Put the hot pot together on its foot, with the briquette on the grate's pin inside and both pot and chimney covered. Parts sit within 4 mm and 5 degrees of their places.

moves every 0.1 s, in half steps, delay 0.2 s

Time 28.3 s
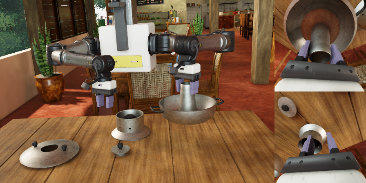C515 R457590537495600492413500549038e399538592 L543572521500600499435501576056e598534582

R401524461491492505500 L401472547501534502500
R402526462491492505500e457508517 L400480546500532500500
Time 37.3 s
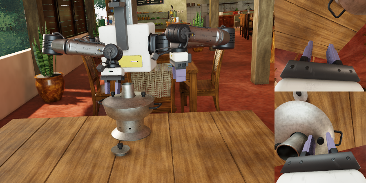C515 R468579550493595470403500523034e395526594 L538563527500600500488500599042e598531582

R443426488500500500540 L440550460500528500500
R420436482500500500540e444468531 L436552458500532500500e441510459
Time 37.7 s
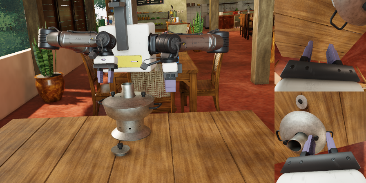C515 R459565548493595470403500523034e390519598 L527572520500600500505500600042e589533575

R395478471500500500540 L440550460498536501500
R395486471500500500540 L438550461498536501500
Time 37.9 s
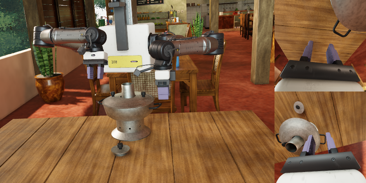C515 R448560545493595470403500523036e384516601 L520578515500600501518499598042e582534571

R408492473500500500540 L437550464500536500500
R432494480500500500535 L436552466499536498500
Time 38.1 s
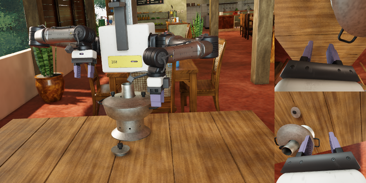C515 R437558542493595470403500523054e377516605 L514583511500600500531500595042e575537567

R459498488 L437552468497536499500
L437552473498536501500
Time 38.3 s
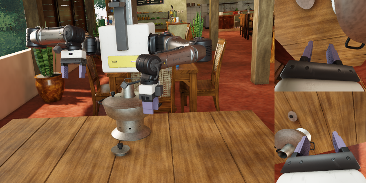C515 R427557540494595470403501523072e371518608 L507589507500600501544499590042e568539564

L436554478500536500500
L433554482498536501500
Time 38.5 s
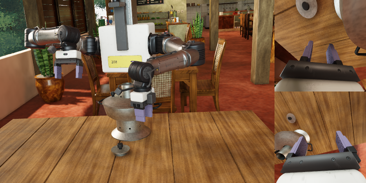C515 R424557539494595470403501523090e369518609 L500595504500600500555500583042e560542562

L430554488498534501500
L429554495500530500500e421526497
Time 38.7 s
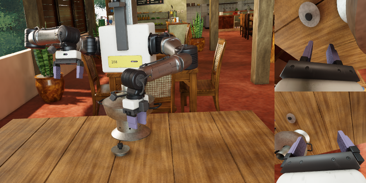C515 R424557539493595470403501523094e369518610 L493601502500600501566499575042e551546560

R500500500 L437548502500522500500e431520499
L451536506498512501500
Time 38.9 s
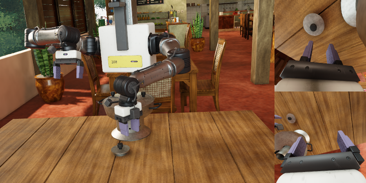C515 R424557539493595470403500523094e369518609 L485606501500600501575500566042e543549559

L472522506
hold
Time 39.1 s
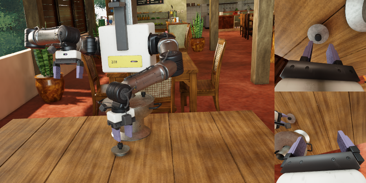C515 R424557539493595470403500523094e369518609 L479611501500600501580500560042e535551559

hold
hold
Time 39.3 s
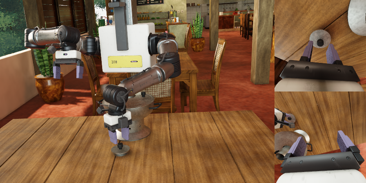C515 R424557539493595470403500523094e369518609 L476613502500600500580500560042e532553560

L500500500
L500510500
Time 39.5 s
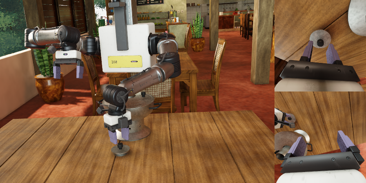C515 R424557538493595470403500523094e369518609 L476613502500600500580500560042e532553560

L498524501
L498534501499502498460
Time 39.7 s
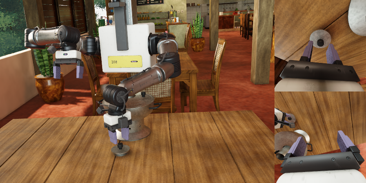C515 R424557539493595470403500523094e369518609 L476613501500600500580500560042e532553560

L498536501499502498460
L500526500500500500460
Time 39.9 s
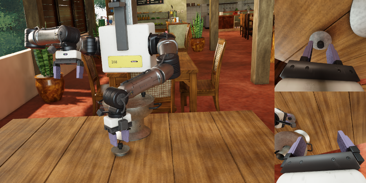C515 R424557538493595470403500523094e369518609 L476617502500600500580500560042e531554560

L500512500500500500460
L502502499500500500500
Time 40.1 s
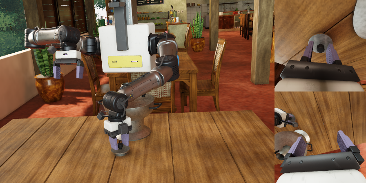C515 R424557539493595470403500523094e369518609 L476620502500600500581500559035e530557560

hold
hold
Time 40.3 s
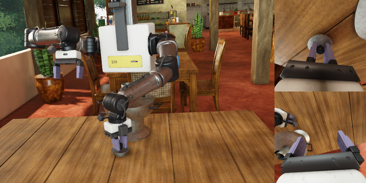C515 R424557539493595470403500523094e369518610 L476621502500600500581500559021e530557561

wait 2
L500478500
L500454500
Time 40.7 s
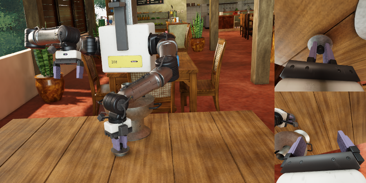C515 R424557539493595470403500523094e369518609 L476621502500600500580500559021e530557561

L500424500
L498400501e519444494
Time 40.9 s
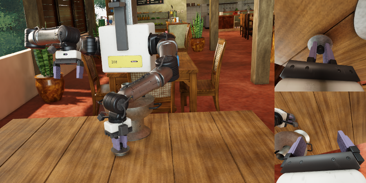C515 R424557539493595470403500523094e369518609 L476620502500600500580500559021e530557560

Re503492501 L499388503e515436494
L502386504e513436495
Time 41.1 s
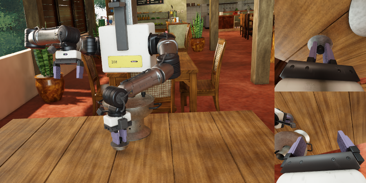C515 R424557539493595470403500523094e369518610 L476612502500600500580500559021e532553560

L502388508
L504388516
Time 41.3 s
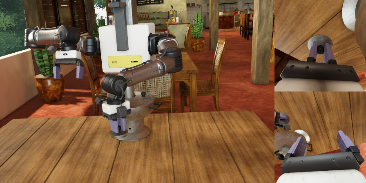C515 R424557539493595470403501523094e369518610 L476600502500600500580500559021e534546559

L507394533
L508402553
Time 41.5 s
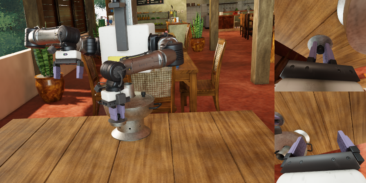C515 R424557538493595470403500523094e369518610 L476588503500600500580500559021e536539559

L512416568e555456509
L517428582e558458510
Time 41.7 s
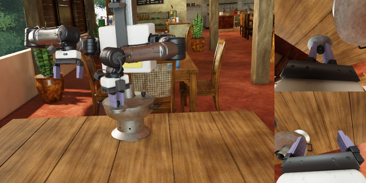C515 R424557538493595470403501523094e369518610 L477576506500600499581500559021e539534559

L518444592e559468511
L519462601e560482513
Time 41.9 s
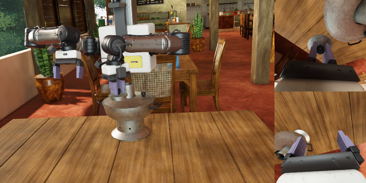C515 R424557538493595470403501523094e369518610 L478566513500600499581500559021e545529560

L520482608e558488514
L521498605
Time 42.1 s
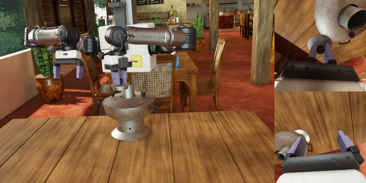C515 R424557538493595470403501523094e369517610 L480560523500600499580500559021e551525561

L518510583
L511514558
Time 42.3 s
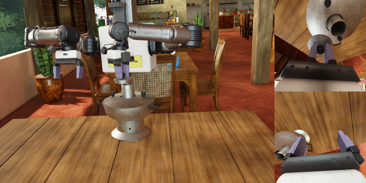C515 R424557539493595470403501523094e369517610 L482557534500600499581500559021e558524563

L504510528
L500504509
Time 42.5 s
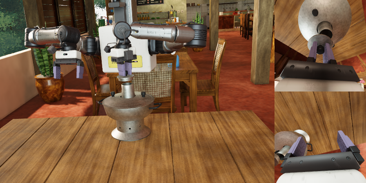C515 R424557539493595470403501523094e369517610 L484558544500600499581500559021e563524564

hold
hold
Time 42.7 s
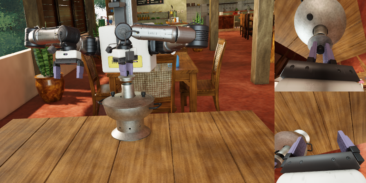C515 R424557539493595470403501523094e369517610 L485559548500600500581500559021e564525564

hold
hold
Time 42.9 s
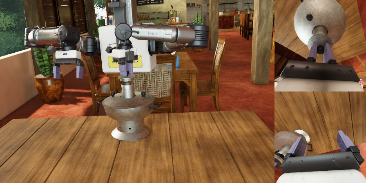C515 R424557538493595470403500523094e369517610 L485559548500600500581500559021e564525564

L499514498
L499526498
L500528500
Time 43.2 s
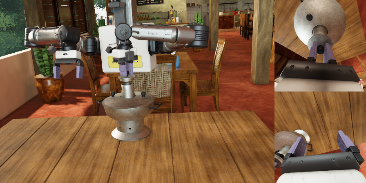C515 R424557539493595470403500523094e369517610 L485559548500600500581500559021e564525564

L500524500
L500522500
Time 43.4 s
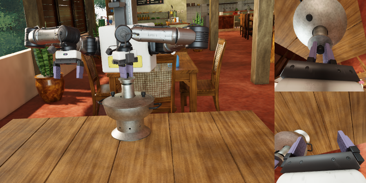C515 R424557538493595470403500523094e369517610 L485562547500600500581500559021e564526564

L500518500
hold
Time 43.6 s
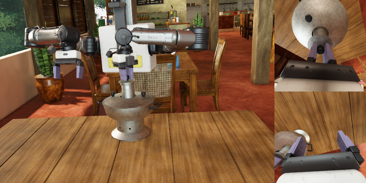C515 R424557539493595470403500523094e369517610 L485564548500600500581500559021e564528564

hold
L500502500500500500517
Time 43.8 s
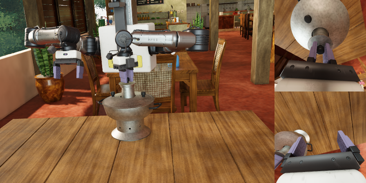C515 R424557539493595470403500523094e369517610 L485567548500600500581500559021e564529564

hold
hold
hold
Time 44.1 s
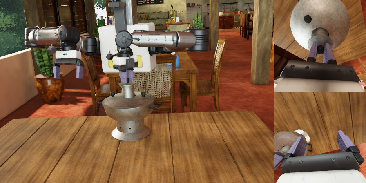C515 R424557538493595470403500523094e369517610 L485567548500600500581500559021e564529564

hold
hold
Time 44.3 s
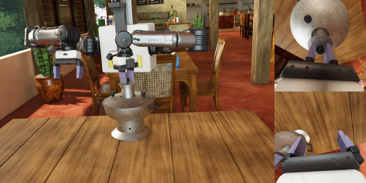C515 R424557539493595470403500523094e369517610 L485567548500600500581500559030e564529564

L500498500500500500540
L500484500500500500540
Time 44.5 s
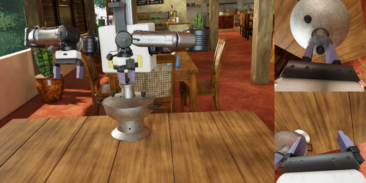C515 R424557539493595470403500523094e369517610 L485567548500600500581500559038e564529564

L500464500500500500540
L500438500500500500539e496462505
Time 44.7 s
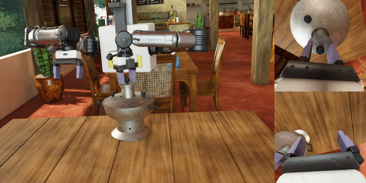C515 R424557539493595470403500523094e369517610 L485566548501600500581500559051e564529564

L500418500
L500408500
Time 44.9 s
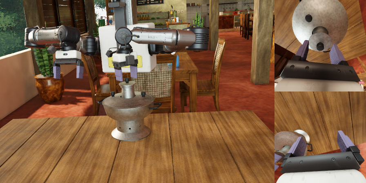C515 R424557539493595470403500523094e369517610 L485562548500600500580500559069e564527564

L500412500
L500430500e492452511
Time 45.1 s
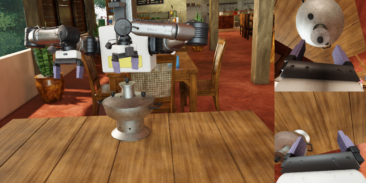C515 R424557538493595470403500523094e369517610 L485552547500600500580500559087e563522565

L500454500e498454513
L500478500e500470509
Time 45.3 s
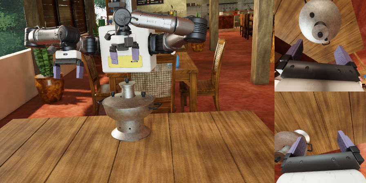C515 R424557539493595470403500523094e369517610 L485543548500600500581500559094e562518565

hold
L500500500
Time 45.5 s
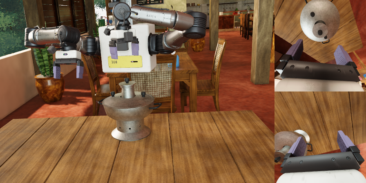C515 R424557539493595470403500523094e369517610 L485539548500600500581500559094e562512567

hold
hold
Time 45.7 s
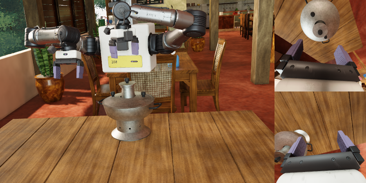C515 R424557539493595470403500523094e369517610 L485538548500600500581500559094e562511567

hold
hold
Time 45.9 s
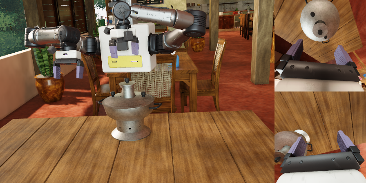C515 R424557539493595470403500523094e369517610 L485538548500600500581500559094e562511567

hold
hold
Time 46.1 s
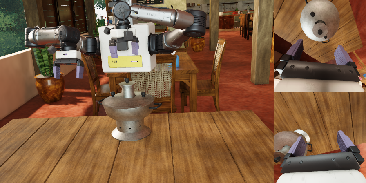C515 R424557539493595470403500523094e369517610 L485538548500600500581500559094e562511567

hold
hold
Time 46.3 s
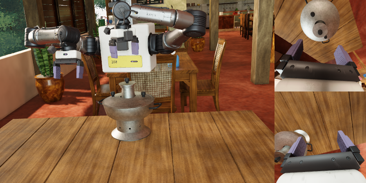C515 R424557539493595470403500523094e369517610 L485538548500600500581500559094e562511567

done
